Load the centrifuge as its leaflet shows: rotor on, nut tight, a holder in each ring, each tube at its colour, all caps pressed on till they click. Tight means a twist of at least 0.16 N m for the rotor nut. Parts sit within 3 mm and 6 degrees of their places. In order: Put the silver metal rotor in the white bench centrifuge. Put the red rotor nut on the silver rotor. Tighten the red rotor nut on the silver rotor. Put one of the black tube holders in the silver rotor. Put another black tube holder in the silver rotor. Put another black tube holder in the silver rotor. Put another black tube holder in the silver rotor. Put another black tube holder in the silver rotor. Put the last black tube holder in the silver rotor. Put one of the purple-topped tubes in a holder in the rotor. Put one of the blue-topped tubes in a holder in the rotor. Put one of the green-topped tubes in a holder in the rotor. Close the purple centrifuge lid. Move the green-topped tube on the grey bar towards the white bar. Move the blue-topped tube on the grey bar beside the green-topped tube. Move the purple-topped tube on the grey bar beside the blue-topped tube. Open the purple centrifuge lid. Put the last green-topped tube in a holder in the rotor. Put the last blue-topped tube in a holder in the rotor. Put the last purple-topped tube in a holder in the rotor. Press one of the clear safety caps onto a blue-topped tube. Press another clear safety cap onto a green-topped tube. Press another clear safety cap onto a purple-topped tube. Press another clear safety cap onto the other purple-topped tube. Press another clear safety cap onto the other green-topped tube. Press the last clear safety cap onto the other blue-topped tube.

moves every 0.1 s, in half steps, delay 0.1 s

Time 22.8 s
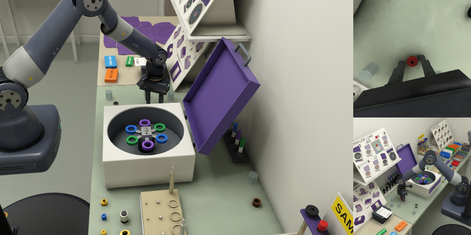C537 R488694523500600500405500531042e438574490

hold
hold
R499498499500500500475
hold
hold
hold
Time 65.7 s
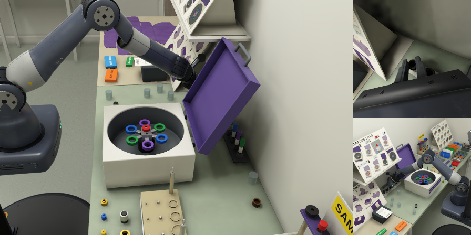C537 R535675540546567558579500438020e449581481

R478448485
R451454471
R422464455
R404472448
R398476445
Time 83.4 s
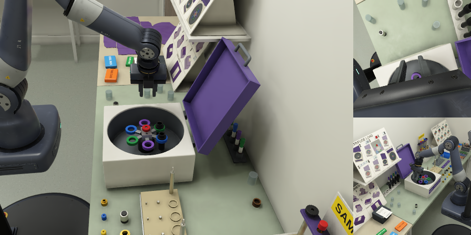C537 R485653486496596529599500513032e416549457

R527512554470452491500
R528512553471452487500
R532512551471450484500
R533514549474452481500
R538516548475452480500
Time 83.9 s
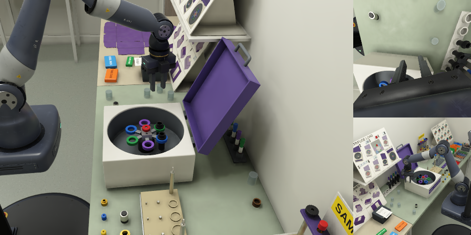C537 R493657501501600498582500557032e424555471

R540514545478452477500
R544514543480452474500
R550516540482452473500
R558516531483452471500
R566518525486450468500
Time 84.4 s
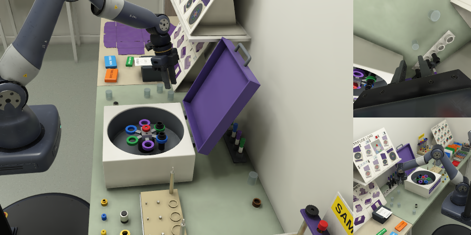C537 R506662514528595484549500587032e428561483

R573518515490450466500
R580520505494452468500
R582522499497456470500
R578524498499462475500
R557522497501476482500
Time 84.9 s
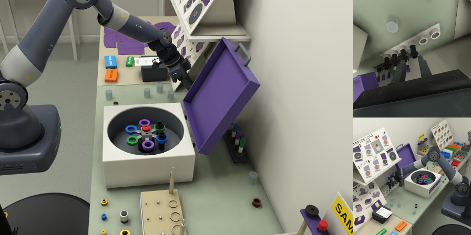C537 R527668517559581497506500600032e434567485

R534520496501488490500
R514510497501494496500
R504502496
hold
hold
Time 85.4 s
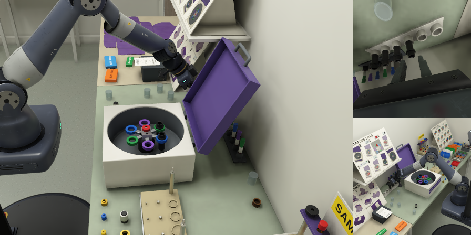C537 R534672517564577503496500600032e439571485

hold
hold
R498496496
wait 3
R504504498
R511510499
R518518501500502500500
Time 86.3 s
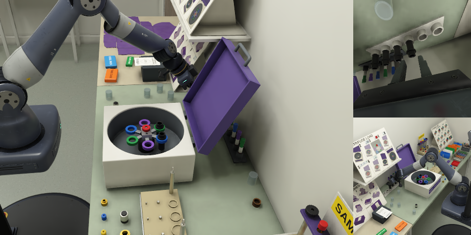C537 R534672517564577503496500600032e440572484

R521524500
R517520499
R510514498
R504504498
hold
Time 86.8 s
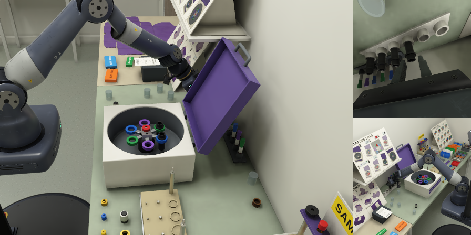C537 R539677517564577502497500600032e444577486

hold
hold
R499498499501500499482
hold
hold
hold
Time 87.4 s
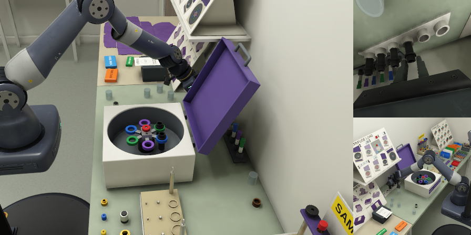C537 R539677517564577502497499600021e444577486

hold
R499498499500500500493
R499498499500500500504
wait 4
R498482496
R497466497
R490452493
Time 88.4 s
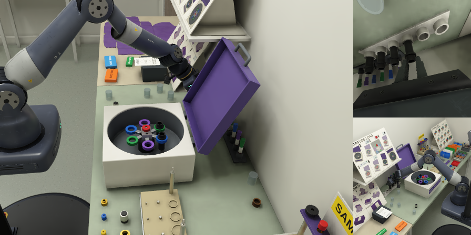C537 R540675517564576502497500600020e444577486

R478444488
R456434477
R436428469
R426422462
R423420457
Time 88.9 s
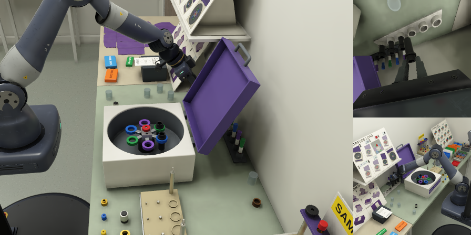C537 R529658512565576503497499600020e433564480

R425424445499498501500
R430430434499494501500
R440440418500488500500
R452452405500484500500
R467466400500482500500
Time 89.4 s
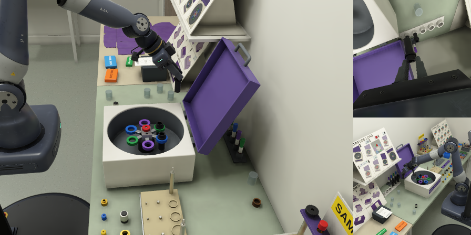C537 R510639494564576507490500599020e410548465

R477476401500482500500
R483484400499482501500
R486490400499482501500
R483500400500482500500
R475508394500482500500
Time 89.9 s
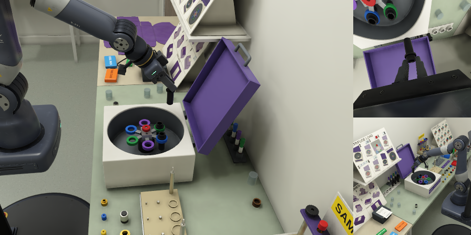C537 R505634467562577517474500596020e398543453

R463522398499484499500
R451538412499488499500
R444550430499492499500
R447554451
R459550468
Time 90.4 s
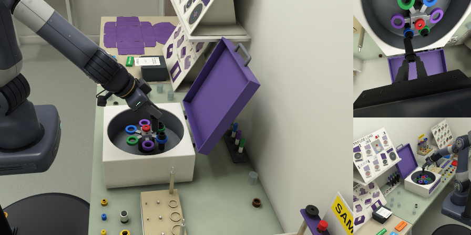C537 R492644443561576524463500593020e396543447

R478540483
R491524495
R496508499
hold
hold
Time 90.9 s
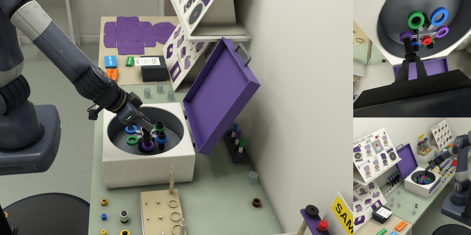C537 R488651439560576524463500593020e399544445

hold
hold
R500500500
R501502501
R503502503
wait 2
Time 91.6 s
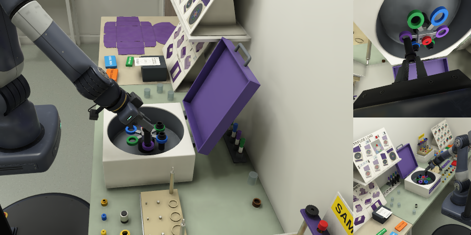C537 R488651440560576524463500593020e399544445

R499498499
hold
R503500497503500503500
R505502494
R504506496501500501500
R501510499
R500514500
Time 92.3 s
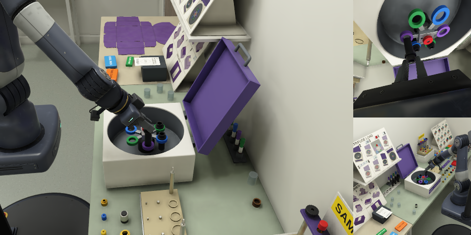C537 R489652439559577525463498593020e401544444

R499514499
R499508499
hold
hold
R499516501
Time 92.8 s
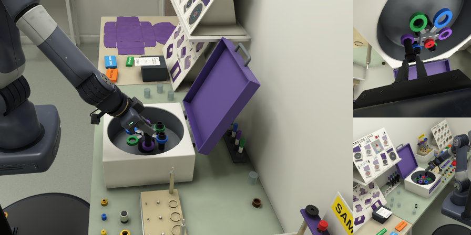C537 R489655439559577525463498593020e403545443

R499534501
R497540500
R497538500
R499528499
R500518500
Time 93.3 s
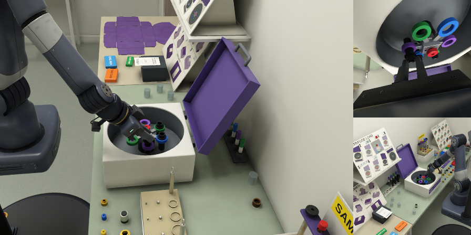C537 R489663439559577525463498593020e410547441

R499508501
R499504501500500500510
R499502499500500500508
hold
hold
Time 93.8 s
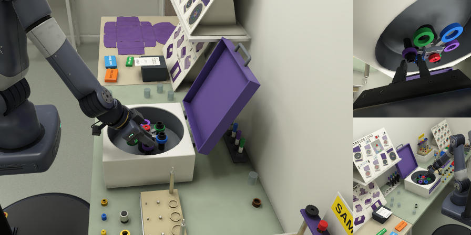C537 R489666439559577525463499593028e413548440

hold
hold
R489488501499496501500
R473476503496490504504
R450466519492478512500
R431462537490466520500
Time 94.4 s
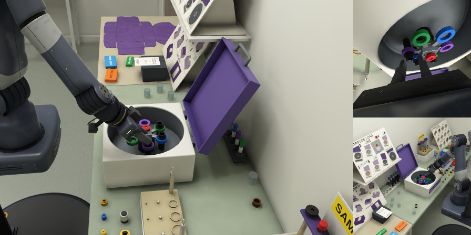C537 R485662440556579526458499591032e409547441

R426464549486458525500
R435472557480454525500
R462482565478454524500
R490490570477454522500
R516498569475454521500
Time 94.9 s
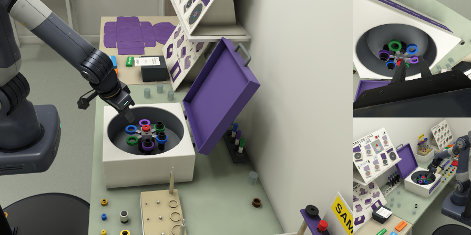C537 R470655455526593528426500567032e394543449

R531504564475454518500
R542506558474454514500
R546508553472452513500
R548508549472454510500
R547510546472454507500
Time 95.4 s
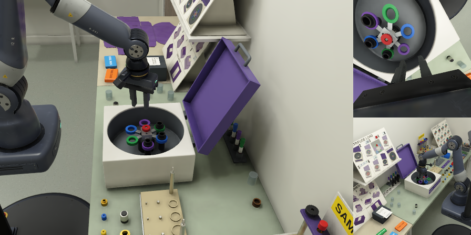C537 R480656472502600508404500528032e409547456

R546510545470454503500
R546508545470454500500
R549508544470454497500
R550510543470454494500
R550510543471454493500
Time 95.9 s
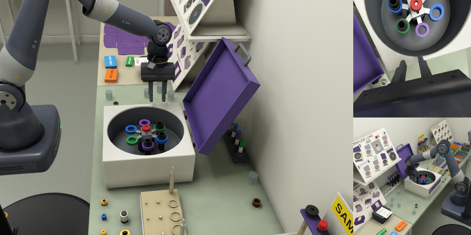C537 R494659485503598480401500485032e424555469

R552510544471454490500
R554510544471454487500
R559512543474454484500
R561514542475454483500
R566514541475454480500
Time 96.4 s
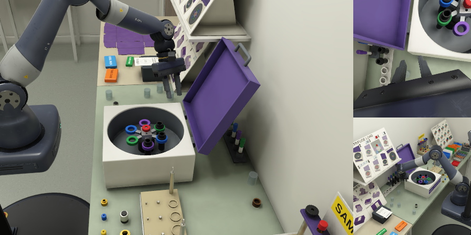C537 R509662497527588460417500444032e432564482

R573516539478454477500
R580518537482454475500
R581524530485460478500
R575526519488468481500
R554524506494478486500
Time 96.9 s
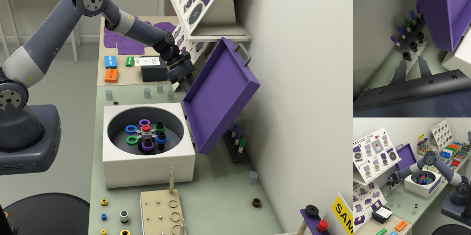C537 R530668508559571462446499416032e438574492

R531518496498488493500
hold
hold
R498498496501500499500
hold
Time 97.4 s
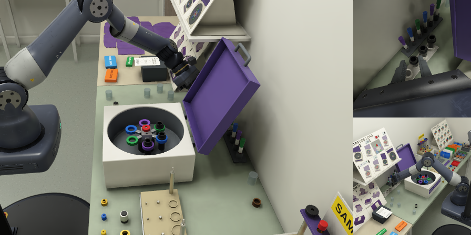C537 R536672508565568465453500412032e442579492

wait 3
R497498497
R497496494
hold
R497498497
hold
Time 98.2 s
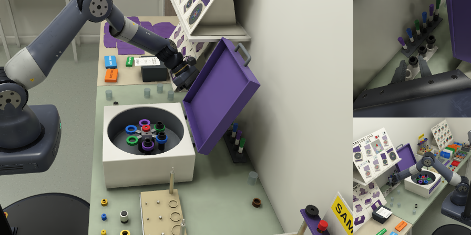C537 R536672507565567465453500412032e442579492

R499498499
R501502499
R503508497
R508514494499500499500
R517520491
R518520489
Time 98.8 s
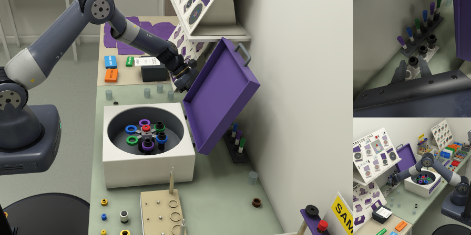C537 R537674507566567465453500412032e443580492

R514514491
R505506494
hold
hold
R499498499500500500482
hold
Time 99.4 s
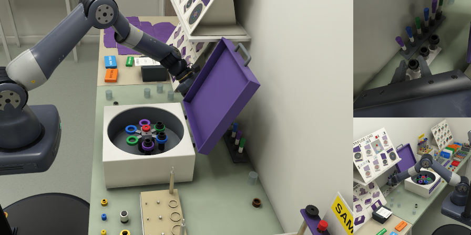C537 R540677506566567465453500412032e446584492

hold
hold
hold
hold
R500482497500500500493
R497464497500500500504
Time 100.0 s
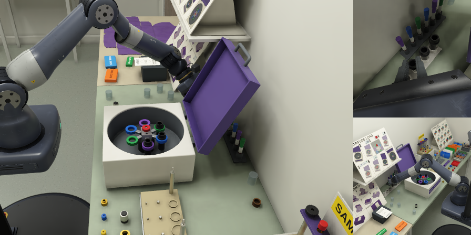C537 R540677506565567465453500412020e446584492

R488452495
R474450493
R443450486500502500500
R414452478500504500500
R397450474500508500500
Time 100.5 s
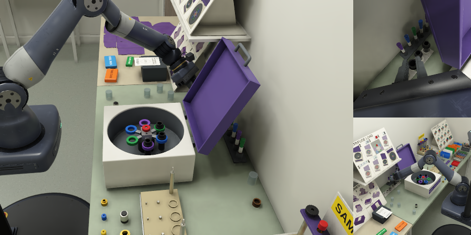C537 R531665504565567464452500412020e439574489

R391450474500514500500
R390452473500518500500
R388452471500522500500
R387450473500524500500
R390450470499524501500
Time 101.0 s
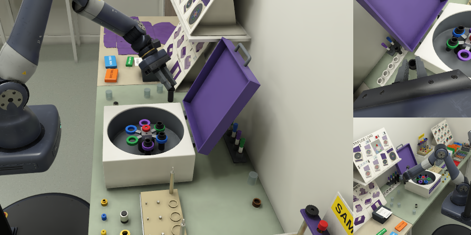C537 R502651497560566456440501420020e419557484

R395448461499524501500
R408446449500524500500
R437442426501524501500
R466440407500524503500
R491442394499522501500
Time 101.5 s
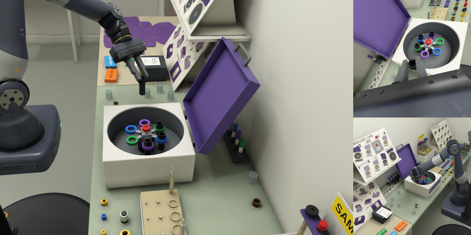C537 R479636483549567444425500434020e402547472

R503452389499520499500
R503472384499518499500
R495498384500512500500
R487536396500506500500
R482568416
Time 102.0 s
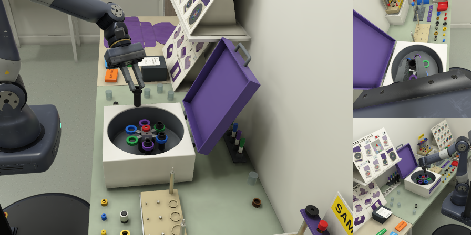C537 R478630453540567438416501446020e392543458

R485582445
R492582471
R497562489
R498538496
R499516499
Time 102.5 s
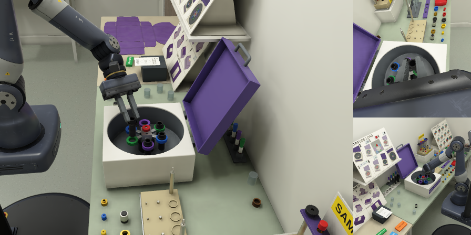C537 R475649442540567437415500447020e401544460

hold
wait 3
R500500500
R501500501
hold
hold
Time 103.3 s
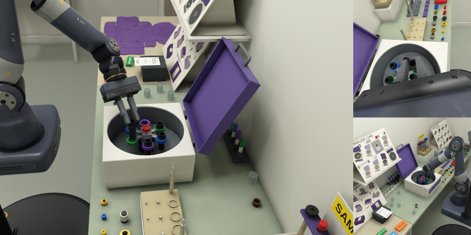C537 R475650443540567437415500447020e403545460

hold
R499504499
R496508499
R496512499
R497514500
R499514499
